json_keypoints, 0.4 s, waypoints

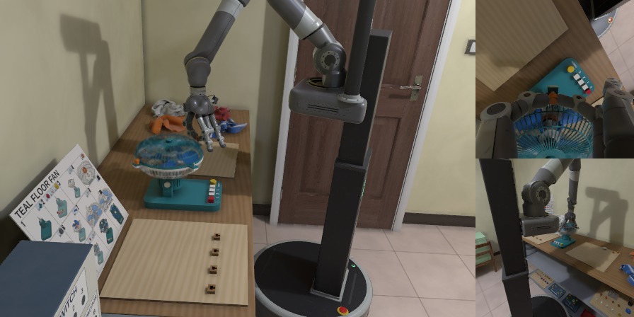R 457 299 202, -6 4 -100, -93 36 7, 11, tips 0 -21 158, 30 101 174, 0 13 160, -30 95 176. Base. Camera -201 1603 805, 32 -85 -42, -92 -38 6
{"arm": {"points": [464.8, 294.3, 322.1, 471.4, 293.5, 201.2, 442.7, 304.8, 203.6], "thumb": [0.0, -20.8, 157.6], "index": [30.3, 101.3, 174.4], "middle": [0.0, 13.4, 159.5], "ring": [-30.3, 94.8, 176.1]}, "base": [0.0, 0.0, 0.000]}

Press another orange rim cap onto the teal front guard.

{"arm": {"points": [464.3, 294.6, 312.9, 466.1, 295.9, 192.6, 447.5, 303.2, 194.0], "thumb": [0.0, -16.6, 155.9], "index": [30.3, 107.7, 169.8], "middle": [0.0, 6.4, 156.4], "ring": [-30.3, 94.4, 176.2]}, "base": [0.2, 0.0, 0.000]}
